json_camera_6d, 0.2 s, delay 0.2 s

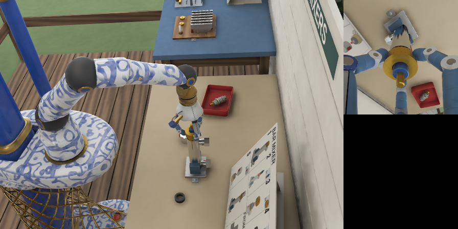R 73 63 1421, 12 72 68, -36 -60 71, 43, tips 0 -30 146, 25 14 146, -25 16 146. Base. Camera 1227, -11 -72 -68
{"arm": {"position": [0.073, 0.063, 1.421], "rotation": [-0.924, 0.332, -0.189, -0.362, -0.604, 0.710], "gripper": 0.043, "thumb": [0.000, -0.030, 0.146], "index": [0.025, 0.014, 0.146], "middle": [-0.025, 0.016, 0.146]}, "base": [0.000, 0.000, 0.000]}

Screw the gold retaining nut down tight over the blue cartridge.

{"arm": {"position": [0.073, 0.062, 1.420], "rotation": [-0.845, -0.283, 0.453, 0.520, -0.630, 0.577], "gripper": 0.028, "thumb": [0.000, -0.004, 0.134], "index": [-0.007, -0.003, 0.127], "middle": [0.005, -0.003, 0.128]}, "base": [0.000, 0.000, 0.000]}
